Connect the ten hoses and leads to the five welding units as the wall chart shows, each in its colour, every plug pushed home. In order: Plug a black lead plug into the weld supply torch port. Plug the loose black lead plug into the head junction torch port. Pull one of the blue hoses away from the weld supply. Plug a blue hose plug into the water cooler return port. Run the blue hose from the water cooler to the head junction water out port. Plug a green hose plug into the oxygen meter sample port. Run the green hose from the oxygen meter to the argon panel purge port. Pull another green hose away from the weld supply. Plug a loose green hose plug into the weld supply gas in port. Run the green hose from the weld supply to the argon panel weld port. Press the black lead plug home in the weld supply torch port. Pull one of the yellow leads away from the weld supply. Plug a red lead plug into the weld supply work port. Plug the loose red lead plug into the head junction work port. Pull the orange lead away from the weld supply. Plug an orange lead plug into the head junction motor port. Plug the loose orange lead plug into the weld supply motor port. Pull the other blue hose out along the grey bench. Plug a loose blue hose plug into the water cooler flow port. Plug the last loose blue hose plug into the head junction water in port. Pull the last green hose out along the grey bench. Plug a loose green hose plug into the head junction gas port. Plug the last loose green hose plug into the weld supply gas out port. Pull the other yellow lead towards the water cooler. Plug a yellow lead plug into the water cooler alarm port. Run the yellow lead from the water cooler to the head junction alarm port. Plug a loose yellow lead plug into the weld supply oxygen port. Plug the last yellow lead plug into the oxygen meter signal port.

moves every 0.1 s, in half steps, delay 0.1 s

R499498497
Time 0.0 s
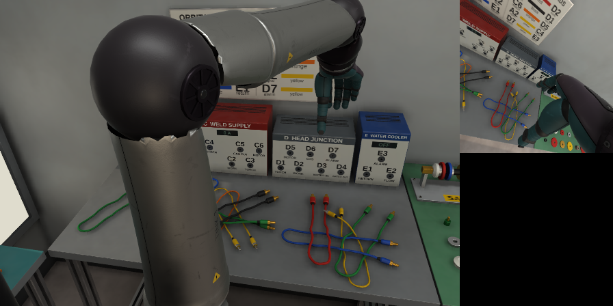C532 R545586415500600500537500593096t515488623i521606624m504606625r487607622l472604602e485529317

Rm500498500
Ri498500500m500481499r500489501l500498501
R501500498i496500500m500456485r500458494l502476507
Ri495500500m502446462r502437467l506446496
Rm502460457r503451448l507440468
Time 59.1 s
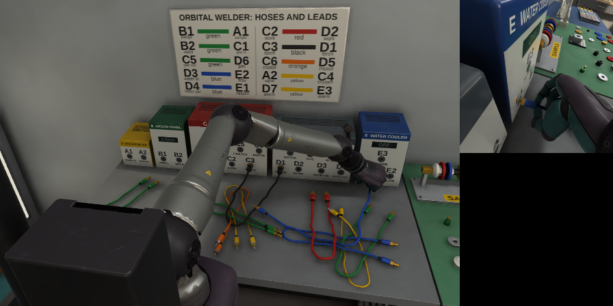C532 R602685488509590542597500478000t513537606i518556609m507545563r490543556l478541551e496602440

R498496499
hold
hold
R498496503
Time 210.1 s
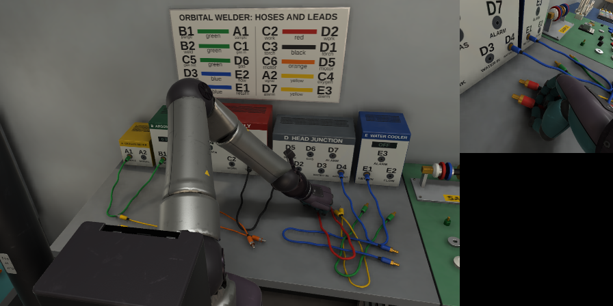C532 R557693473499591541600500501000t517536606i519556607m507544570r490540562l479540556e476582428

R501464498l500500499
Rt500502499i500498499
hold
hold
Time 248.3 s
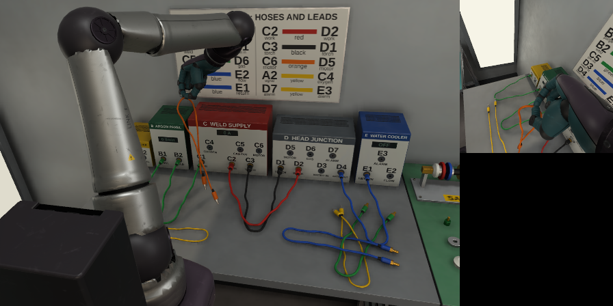C532 R466599473466591478446500584000t518538607i519551608m507545563r490543556l478542551e443540398

R473504509t501510494i502491494m500500499
R481522504t500507496i501494496l500500499
R488544500
R497566493
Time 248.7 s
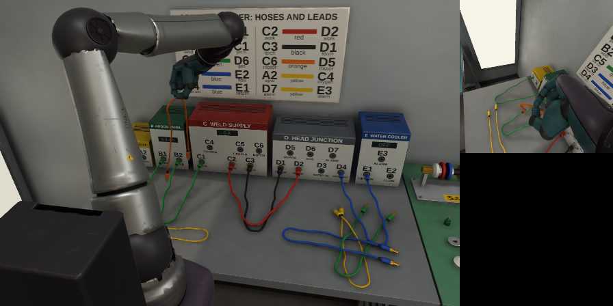C532 R460600474466591478445500584000t518538607i519551608m507545562r490543556l478542551e441540397

R506578487t501507496
R518586473
R528588461
R543586445
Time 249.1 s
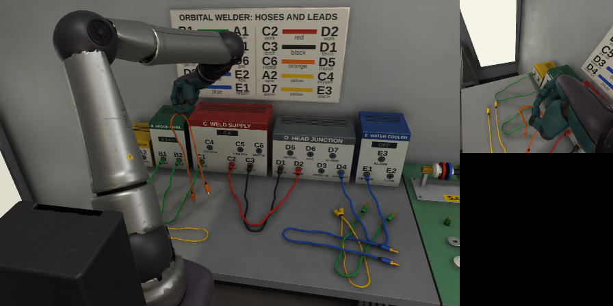C532 R461612473466591478445500584000t518538607i519551608m507545562r490543556l478542550e440542400

R556582429
R565576419
R573574411
R575576408e531518532
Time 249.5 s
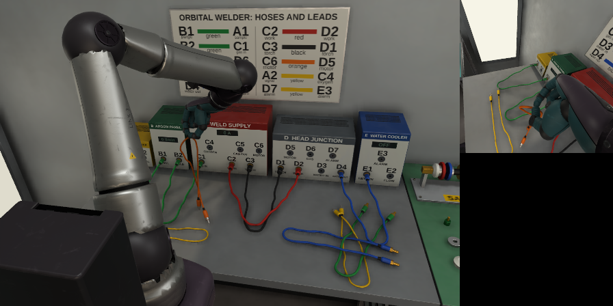C532 R468626464466591478445499584000t518538607i519551608m507545562r490543556l478542550e443543403

R576580406
R576586406
R578590407
R578594407
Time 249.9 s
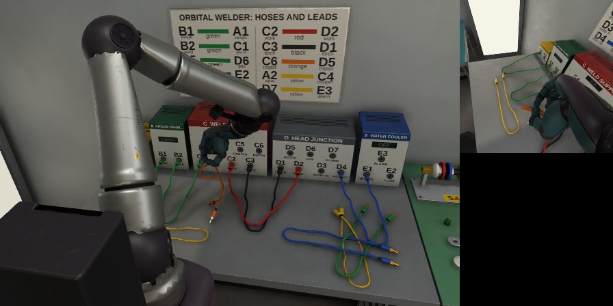C532 R480639449466591478446499584000t518538607i519551608m507545562r490543556l478542550e449546408

R578596407
R575598408
R571598413
R566602421
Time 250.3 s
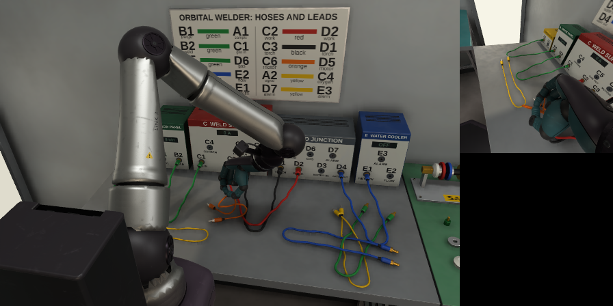C532 R493654435466591478445499584000t518538607i519551608m507545562r490543556l478542550e461554418

R560606430
R556610436
R554610440
R547606447
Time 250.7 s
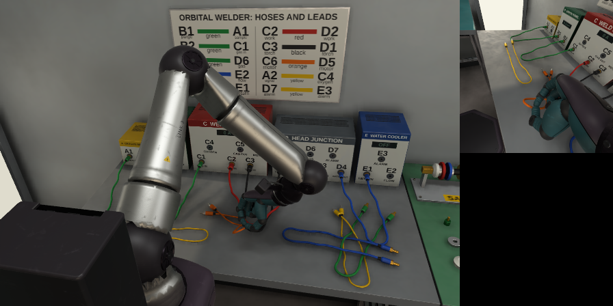C532 R503671423465591478445499584000t518538607i519551608m507545562r490543556l478542550e477566426

R540600454t501509495i502493495
R528588468t500507496i501494496
R516572479t500507496
R508546488
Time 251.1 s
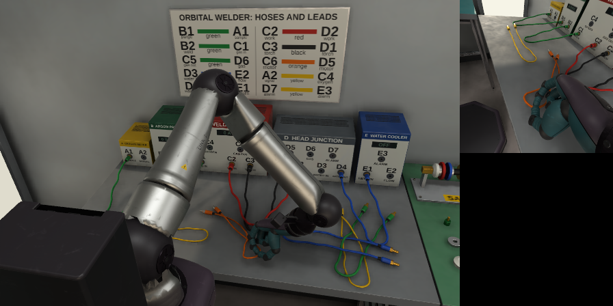C532 R510688416465591478445499584000t518538607i520551608m507545562r490543556l478542550e490579429

R502524494
hold
hold
hold
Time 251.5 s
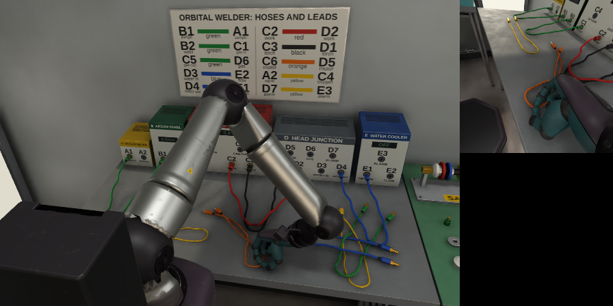C532 R511693415465591478445499584000t518538607i519551608m507545562r490543556l478542550e493584430

hold
Rt500506497i501495497m500500501l501500501
Rt500500499i500503499m500498503r500500503
Rt500493499i499511499m500497507r500496506l501497505
Rt500490501i498513500m499499510r500497509l501497508
Rm499501508
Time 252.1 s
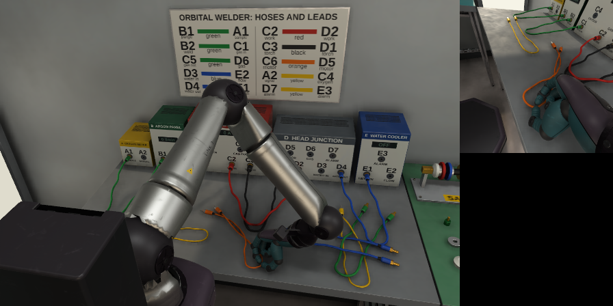C532 R511694415466591478445499584001t518535606i519558607m507542568r490541560l479540554e493584430

Rt500496500m500501505
hold
Rl500500501
R501488498e489496505
R501470498e484484502
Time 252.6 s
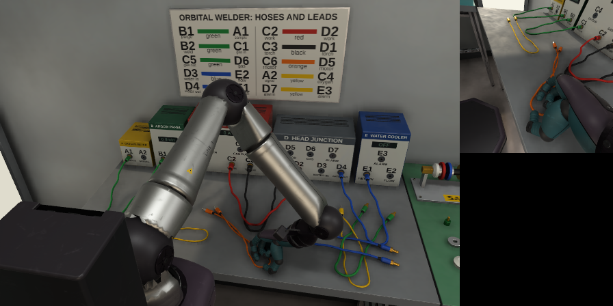C532 R511694415466591478445499584010t518529606i517565608m507543574r490540566l479539559e493584430

R498446499
R498424499
R498418499
R499424497
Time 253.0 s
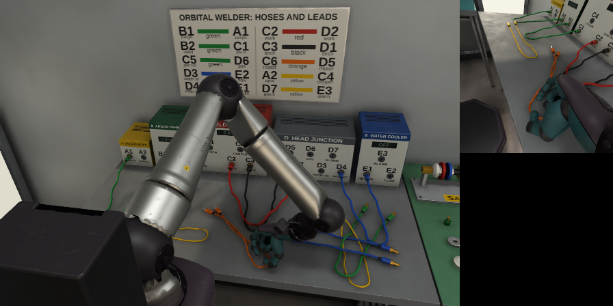C532 R511687415466591478445499584010t518529606i517565608m507543574r490540566l479539560e490579429

R499444497
R499466497
hold
hold
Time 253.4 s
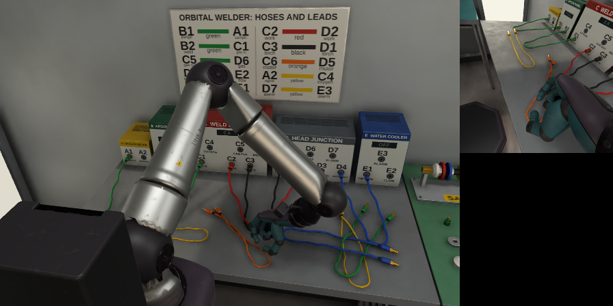C532 R511677415466591478445500584010t518529606i517565608m507543574r490540566l479539560e487572427

hold
hold
R478496519500516500500t500501500i500499500
R455492542498538499500t500503499i501497499m500500499r500500499l500500499
R437492585498572499500t500501500i500499500m500501500r500500501l501500500
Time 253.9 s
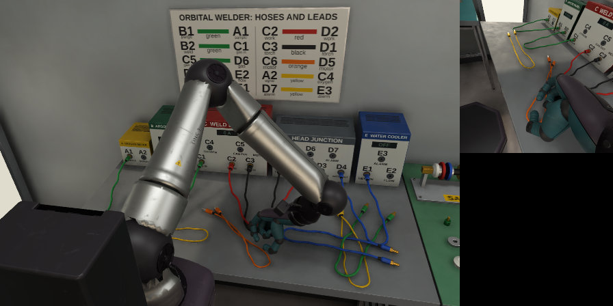C532 R511676415465591479447500585010t518529606i517565608m507543574r490540566l479539560e486571427

R433494621500602500500
R432496647501626498500m500500501r500500501
R436498656503640499500e352438474
R435508654502640501500e336452474
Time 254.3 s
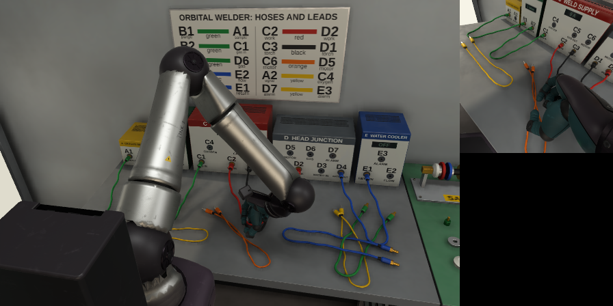C532 R500675433460592496492500600009t518530606i518564608m507544574r490540566l479539560e472563425

R435522639502630501500e332478479
R441538600502598501500e359510496
R453548560502566501500e394532512
R471540526500536500500e434534517
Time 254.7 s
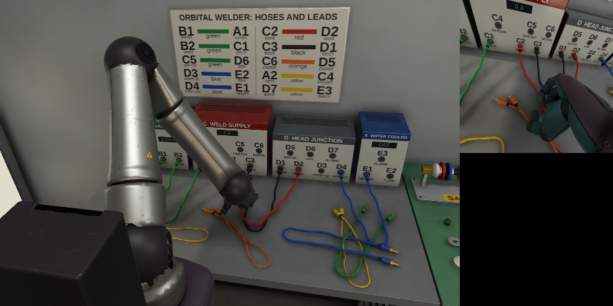C532 R491678458467591523558500582009t518530606i518564608m507543575r490540566l479539560e448558422

hold
hold
hold
hold
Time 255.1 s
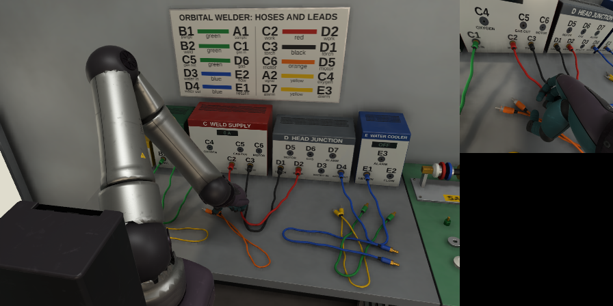C532 R487683462471591528570500572009t518530606i518564608m507543575r490540566l479539560e440562424

hold
R495512504500510500500t500502499i500498499m500500499r500500499
R489524510500518500500t500504498i501496498m500500497r500500497l500500498
R483540515500526500500t500501500i500499500m499500500r500500499l500501500
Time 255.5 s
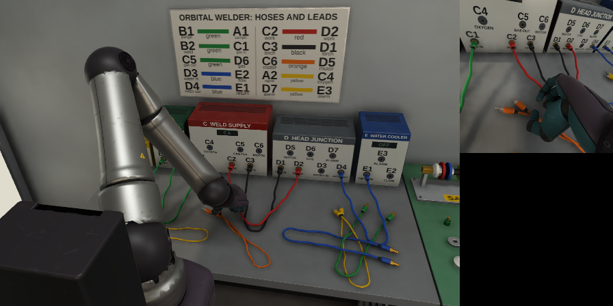C532 R487684462472591529571500570007t518531606i518563607m507543574r490540566l479539560e439563424

R480548516502528501500t500503499i500498499m500500499r500500499l500501499
R485550512t500499501i500501501m500500502r500500502l500500501
R492546504500512500500r500500501
R497532501r500500501
